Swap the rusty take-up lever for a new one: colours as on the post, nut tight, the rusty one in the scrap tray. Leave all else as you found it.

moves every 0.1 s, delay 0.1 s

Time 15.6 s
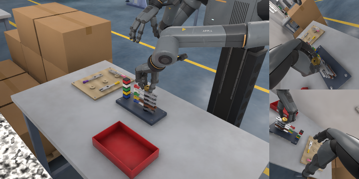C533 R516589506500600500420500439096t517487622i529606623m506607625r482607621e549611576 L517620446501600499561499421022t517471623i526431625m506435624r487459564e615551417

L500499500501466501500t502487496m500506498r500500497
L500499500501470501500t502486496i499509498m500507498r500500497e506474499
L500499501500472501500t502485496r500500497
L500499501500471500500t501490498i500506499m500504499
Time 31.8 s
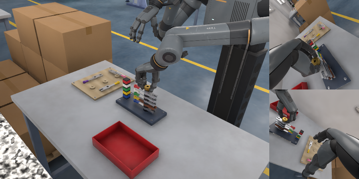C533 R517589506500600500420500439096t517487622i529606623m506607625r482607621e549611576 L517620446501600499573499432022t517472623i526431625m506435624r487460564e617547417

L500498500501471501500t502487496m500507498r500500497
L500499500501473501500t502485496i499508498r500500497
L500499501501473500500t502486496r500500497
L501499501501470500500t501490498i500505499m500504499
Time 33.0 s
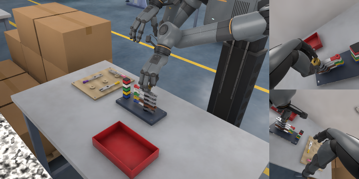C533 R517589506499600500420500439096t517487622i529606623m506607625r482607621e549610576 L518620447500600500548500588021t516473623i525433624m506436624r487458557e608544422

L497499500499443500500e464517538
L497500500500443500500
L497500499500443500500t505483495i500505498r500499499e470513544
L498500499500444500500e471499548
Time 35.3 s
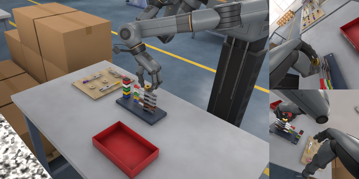C533 R517589506500600500420500439096t517487622i529606623m506607625r482607621e549611576 L517620447501600499418501557026t516474623i526431625m506433625r486457556e583552456

L500500500501539500500t500504500m500497500
L501500501500550499500t500503500i500499500e520479462
L502500501500555499500m500498500r500502504
L502500501500556499500r500501505e528476463
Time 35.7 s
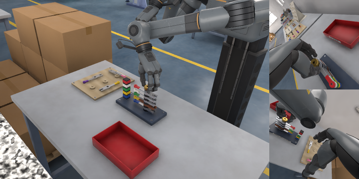C533 R516589506500600500420500439096t517487622i529606623m506607625r482607621e549611576 L517620446500600499459501591033t516477623i526427625m506430625r486457556e589546443

L501500501500556500500m500499500r500501505
L501500501501556500500r500501506e532482468
L501501500501556499500r500501505
L501500500500556499500r500501504e537489472
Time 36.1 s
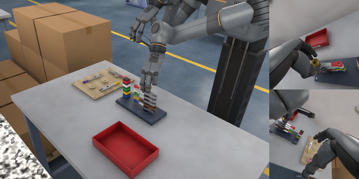C533 R517589506500600500420500439096t517487622i529606623m506607625r482607621e549611576 L517620446500600499541501591034t516478623i526427625m506428625r487459562e602537428

L501500500500556500500t500501500
L501500499501555500500e528490484
L500500499501549500500r500500501
L499499499501544500500
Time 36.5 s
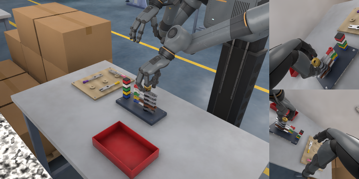C533 R517589506500600500420500439096t517487622i529606623m506607625r482607621e549611576 L518620446501600498598499522034t516479623i526427625m506428625r487460566e617531418

L498499500501538500500e492472512
L497498499501529501500e485471518
L497497498500521501500e491487510
L498499499499518500500
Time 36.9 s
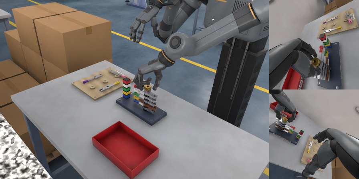C533 R517589506500600500420500439096t517487622i529606623m506607625r482607621e549611576 L518620446500600499596499471034t516479623i526427625m506428625r487460567e614522422

L501501500499518499500e508530486
L502501499500519499500e511539484
L501501498500522500500e507543488
Re501500499 L500501499499531500500e501553495
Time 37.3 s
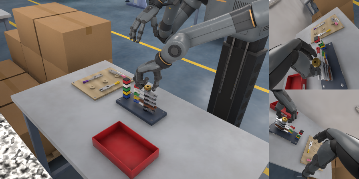C533 R517589506500600500420500439096t517487622i529606623m506607625r482607621e549611576 L517620446501600499586499449034t516479623i526427625m506428625r487460567e616532418

L500501500499539499500
L500501499500539499500
L499499501500534500500
L500500501500523500500
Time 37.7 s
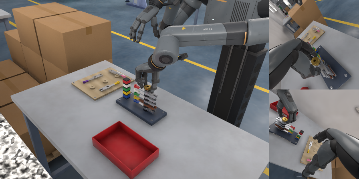C533 R517589506499600500420500439096t517487622i529606623m506607625r482607621e549611576 L517620446500600499550499414034t516479623i526427625m506428625r487460567e613550419

L500499500500510500500
hold
hold
Li500501500m500501500
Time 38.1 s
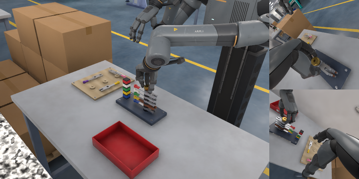C533 R517589506500600500420500439096t517487622i529606623m506607625r482607621e549611576 L517620446500600500531500405034t516479623i526427625m506428625r487460567e608553423

Lt500496501i500505500m500505500
L500499501499498500500
Lt500495500i500501500m500506500
L500500499500498500500t500494500m500506500
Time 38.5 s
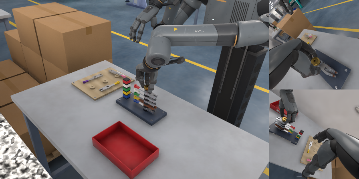C533 R516589506500600500420500439096t517487622i529606623m506607625r482607621e549611576 L517620446500600499533499406028t516476624i526430625m506432625r487460567e608553422

L500500499t500495500m500501500
L500500499500497500500t500495500m500500499
L501500500500487500500t501496499i500503499m500505498
L501500500500477500500t501491497i499507499m500509497r500500497
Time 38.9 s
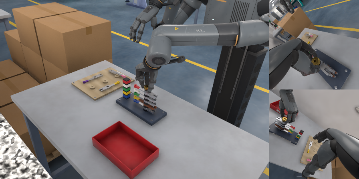C533 R517589506500600500420500439096t517487622i529606623m506607625r482607621e549611576 L517620446500600499535499407024t516472624i526429625m506433625r487460567e609552422

L501500500500469501500t501489496i499508498
L501499500500464501500t502487496m500508497r500500497e521475486
L500499500500462501500t502486496i499508498m500508497r500500497e516465492
L500499500501466501500t502484495m500509497r500500497
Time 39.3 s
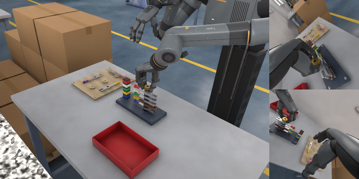C533 R517589506500600500420500439096t517487622i529606623m506607625r482607621e549611576 L517620446501600499576498435021t517471623i526431624m506435625r487460564e618542416

L500498501501471501500r500500497e502469502
L500498501501473501500r500500497
L500499501501472500500t501488497i500506499m500506498
R500500500 L500499502500466500500t501489497m500505498r500499497
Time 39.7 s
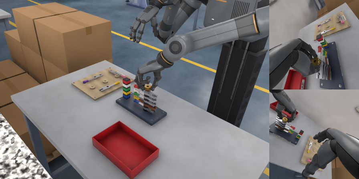C533 R516589506500600500420500439096t517487622i529606623m506607625r482607621e549611576 L518620446501600499595499469021t517471623i526431624m506436625r487460560e619534416

L500499501500461501500t502487497m500506498
L500499501500456501500t502484496i499507499m500508497e493516502
L499500501500450501500t502483495i499508498r500499499
L498500501500445501500e472513515
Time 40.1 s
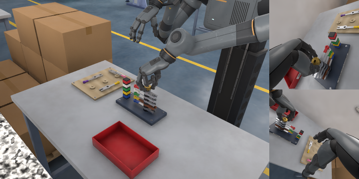C533 R517589506499600500420500439096t517487622i529606623m506607625r482607621e549611576 L518620446501600500597499525021t516471623i525431625m506435625r487459557e619540415

L498499501500443500500m500508497r500499499
L498499500500443500500e460511527
L498500500499444500500
L498499500499444500500
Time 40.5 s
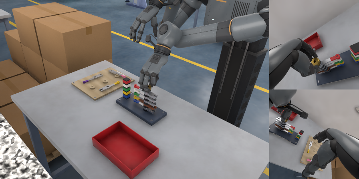C533 R517589506499600500420500439096t517487622i529606623m506607625r482607621e549611576 L518620447500600500547500588021t515472623i525433624m506436625r486458556e606546424

L498499499500443500500t505482495i500505499e465516539
L498500499500443500500
L498500499500443500500e469507546
L499500499500447500500e472493547
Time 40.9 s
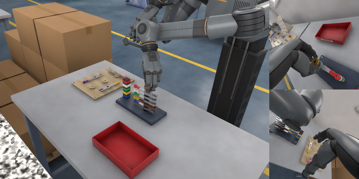C533 R517589506499600500420499439096t517487622i529606623m506607625r482607621e549611576 L517620447500600499467500594021t514472623i525433624m506436625r486457556e592553439

L498499499500458500500e479491543
L499499499501472500500
L499499498501486500500t506483495i499506498
hold
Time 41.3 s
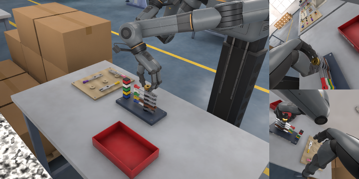C533 R516589506499600500420500439096t517487622i529606623m506607625r482607621e549611576 L517620447500600499418501558021t515471623i525432625m506435625r486457556e584551456

hold
hold
L500500499
hold
